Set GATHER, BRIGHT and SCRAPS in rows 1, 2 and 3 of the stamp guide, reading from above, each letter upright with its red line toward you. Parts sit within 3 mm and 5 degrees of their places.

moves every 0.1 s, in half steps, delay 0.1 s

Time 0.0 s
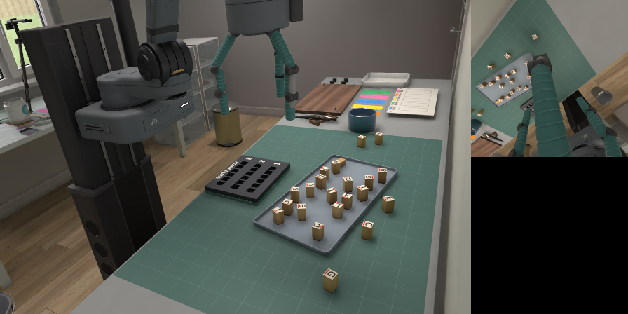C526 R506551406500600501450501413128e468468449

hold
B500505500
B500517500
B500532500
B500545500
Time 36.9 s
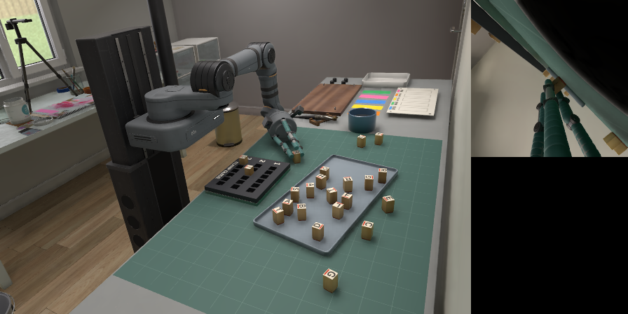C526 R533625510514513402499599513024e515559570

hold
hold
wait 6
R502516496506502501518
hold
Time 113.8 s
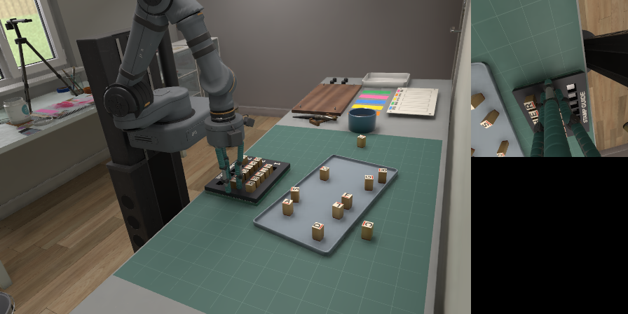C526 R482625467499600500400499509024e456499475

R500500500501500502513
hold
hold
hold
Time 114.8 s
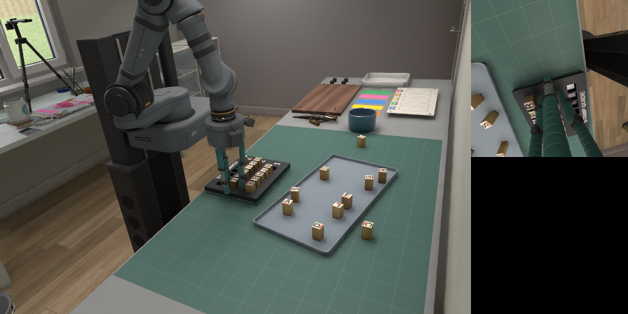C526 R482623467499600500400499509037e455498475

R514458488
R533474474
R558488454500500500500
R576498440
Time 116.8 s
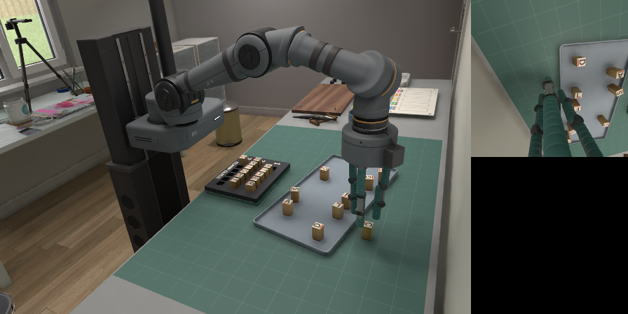C526 R555618409499600501400499506037e509534444

R501510497499500498500
hold
hold
hold
R503514501
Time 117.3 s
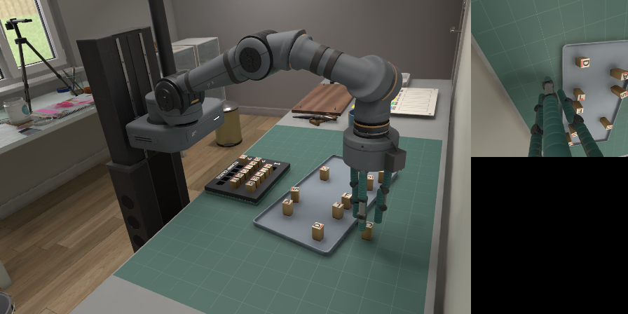C526 R555619409500600500400500506037e509534444

R506526501
R504532499
R502530499
R500524500
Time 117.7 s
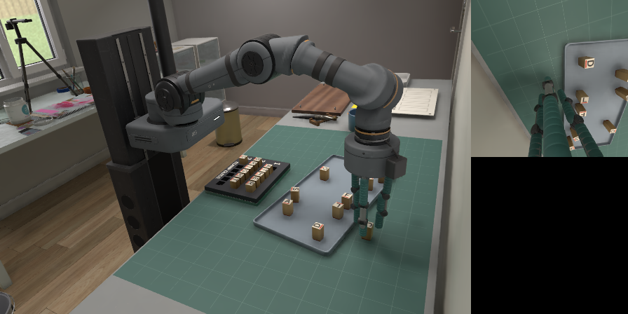C526 R556624409500600500400500506037e510538443

R500516500499500498477
R500508500
R500502500500500500500
hold
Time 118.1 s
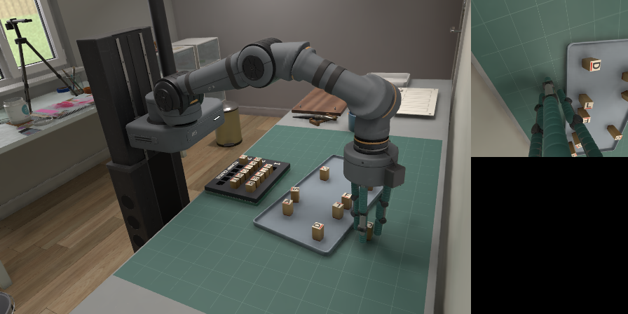C526 R555627409500600500400500506028e510539443

hold
hold
hold
hold
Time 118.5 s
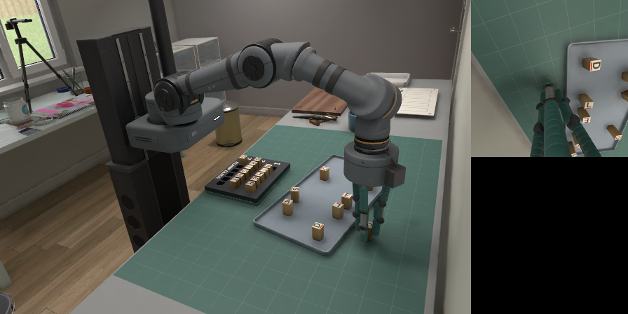C526 R556627409500600500400500506024e510539443

R500496500
R500476500
R497454502
R487438516
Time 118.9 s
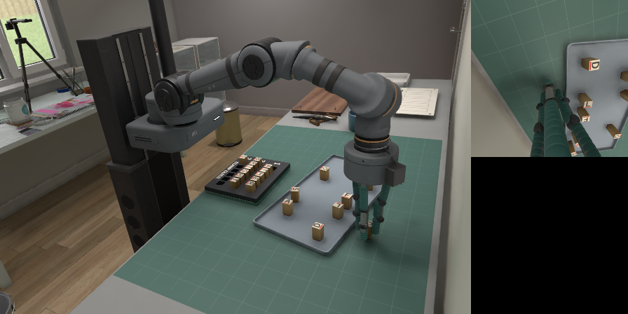C526 R556624408500600500400500506024e509536444

R471436536
R453450560e444428532
R436470581e431428541
R426486592e425432547
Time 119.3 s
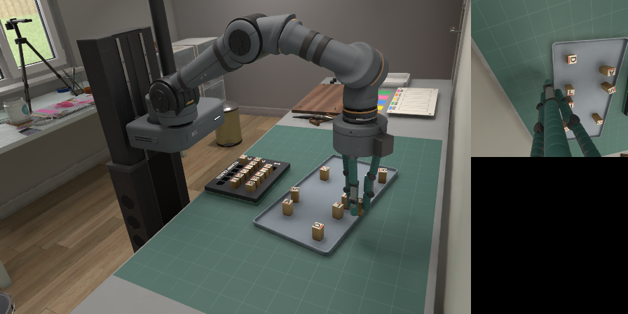C526 R548612418501600499400501506024e498520451

R423496598
R422500599
R422502599
R423500598
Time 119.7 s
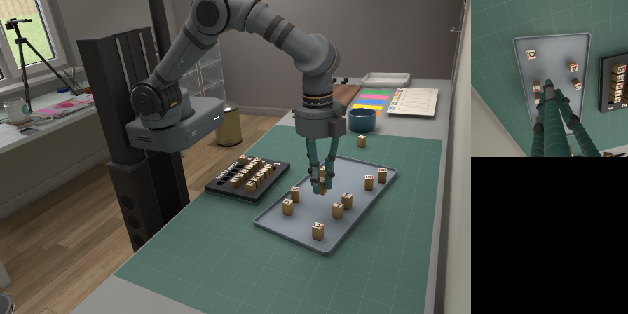C526 R532611439501600499400501506024e482507462

R423500598501498502500
R423502598
R422502597
R422500597
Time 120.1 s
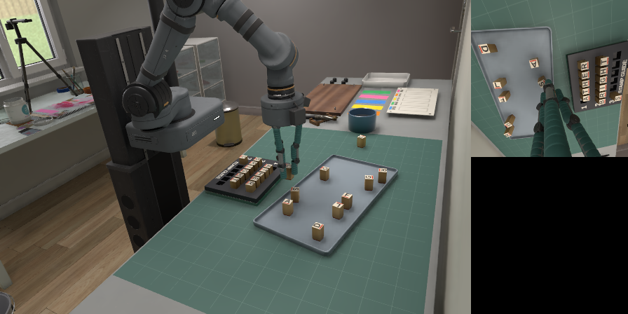C526 R515611460501600498400501505024e469499473

R422500599
R422500599503500501500e442482543
R425500597e443486540
R431502588
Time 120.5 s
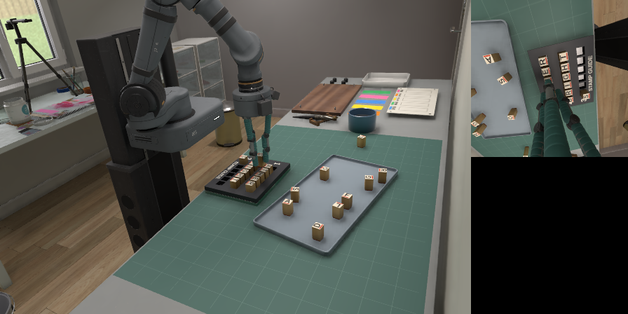C526 R498611482501600498400502505024e456494483

R441506575
R458524556
R472540538
R488536518
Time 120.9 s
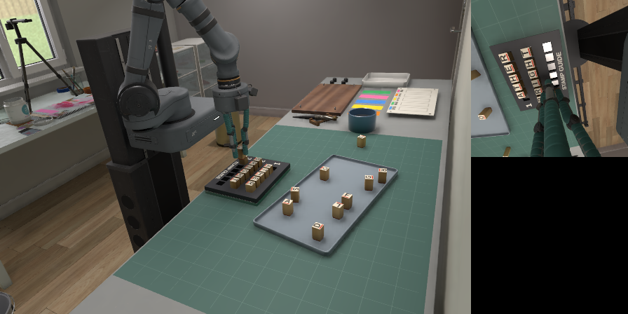C526 R487615496501600498400501505024e453494489

R499524506
hold
R500504500
hold
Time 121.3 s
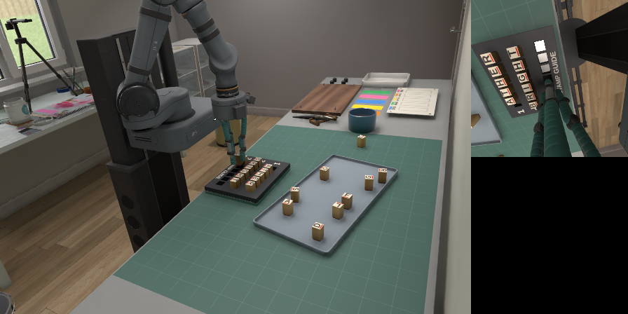C526 R486619497501600499400501505024e456495490

hold
R500506500501498502500
R500512500501496502500
R502516499500496500500
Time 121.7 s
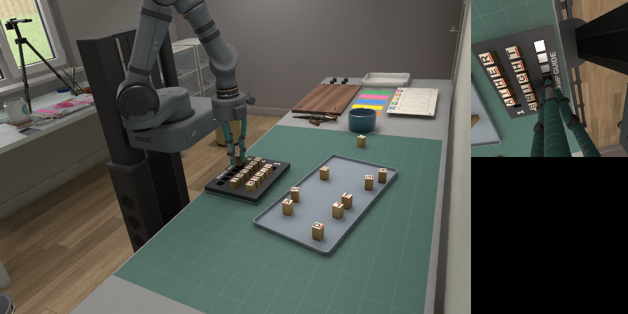C526 R486621497500600499400500504024e457496490

R500518500500498500500
R500520500
R500520500
R501512502
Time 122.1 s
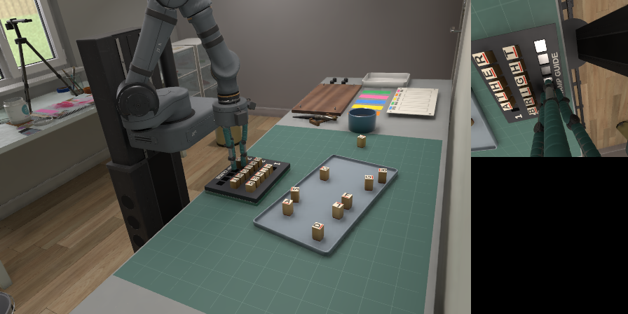C526 R486625497500600499400500503024e461498491

hold
hold
R500504500500500500513
hold
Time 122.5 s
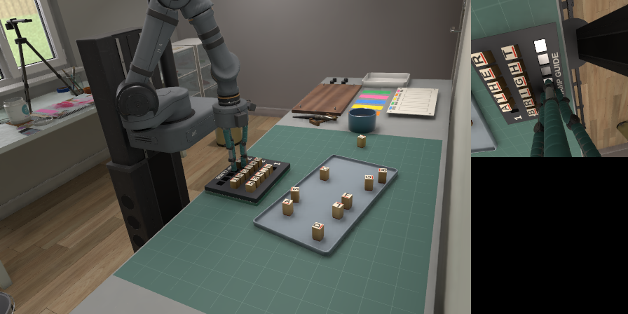C526 R486625497500600499400500503026e461498491

hold
hold
hold
hold
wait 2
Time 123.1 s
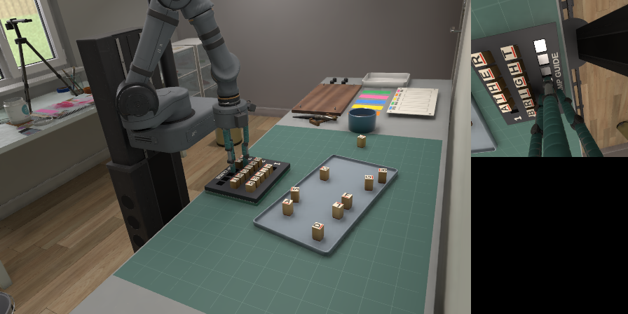C526 R486625497500600500400500503036e461498491

R500476500
R504456499
R522458493500498500500
R545472485
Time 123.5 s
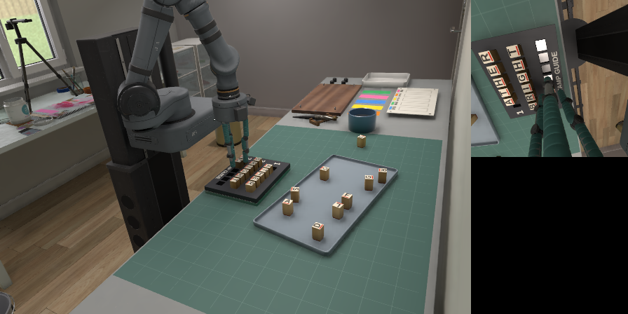C526 R488618497500600500400500503037e457495489

R576488474498496501500
R601498464498494501500
R615500460500494500500
R622500456499494498500
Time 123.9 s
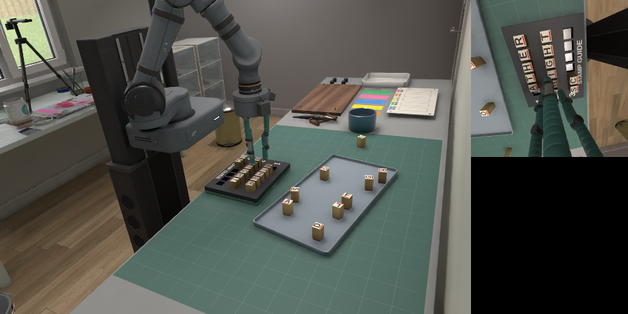C526 R508617490499600500400499499037e470499485

R623500455499494498500
R624500456499494498500
R626502458499494498500e583544481
R626502458498494497500
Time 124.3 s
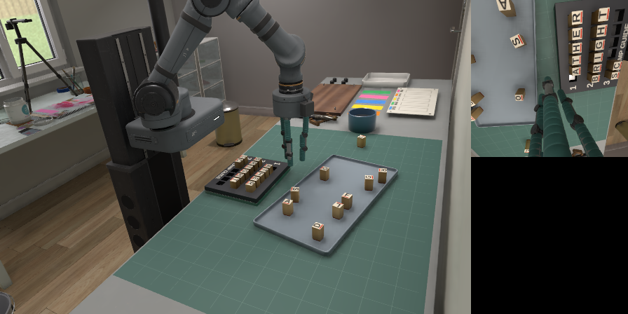C526 R534617480499600501400499494037e489507480

R624500456498494497500
R624500456498494497500
R626502455498494497500
R623500457499494498500
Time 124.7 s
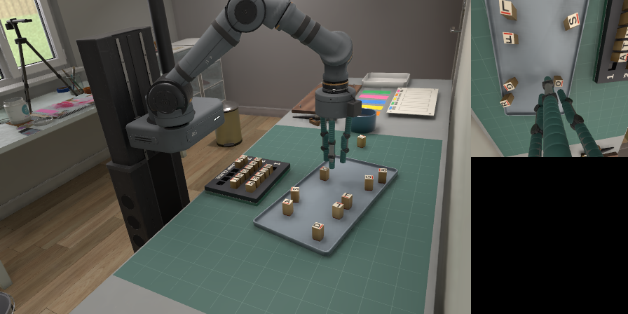C526 R561617471499600500401499490037e509517477

R612500462499494498500
R596502468498494497500
R572500474
R547500484498498497500
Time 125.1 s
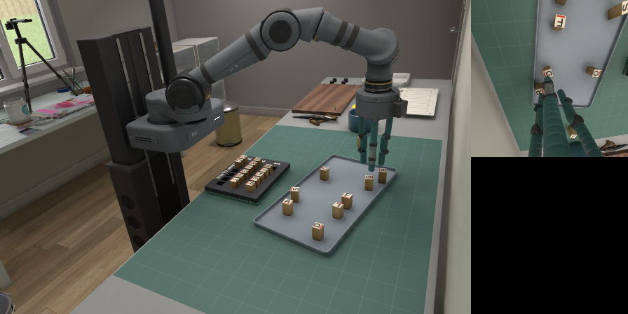C526 R581617464499600501401499486037e526529476

R523504492
R508508497
hold
hold
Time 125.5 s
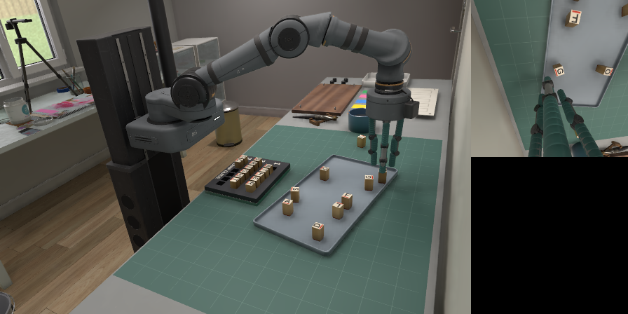C526 R584618463500600500401500486037e529532476

R502500499
hold
R500502500
R503512501
R503524501
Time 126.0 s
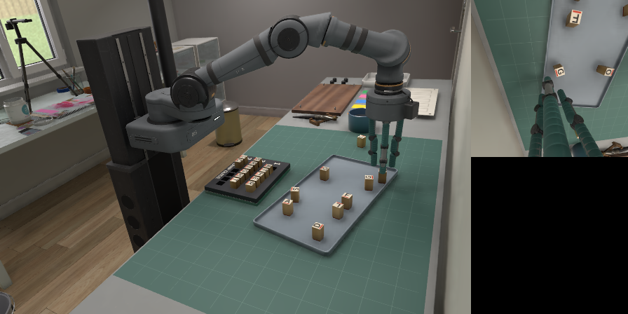C526 R584619463500600500401500486037e529532476

R503532501
R500530500
R500524500
R500516500500500500477
